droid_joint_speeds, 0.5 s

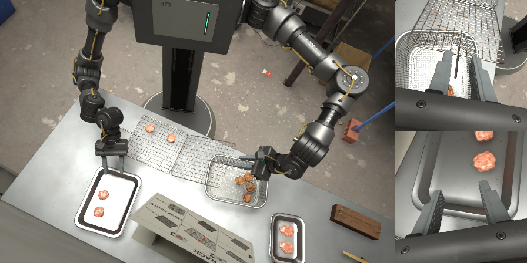R joints 17 20 -20 111 -41 -70 -119, 582 -199 80, 70 11 -70, 15 -99 0, 47. L joints 94 47 -108 84 -57 43 -153, 528 266 187, -20 -64 -74, -95 31 0, 23. Torso joints 782. Base. Camera 876 32 1137, -43 6 -90, -8 99 11

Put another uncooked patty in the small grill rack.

[0.22, 0.05, -0.04, -0.51, 0.20, 0.42, -0.27, 0.53, 0.00, 0.01, 0.00, 0.01, 0.00, 0.00, 0.00, 0.79, -0.001, 0.000, 0.000, 0.000]
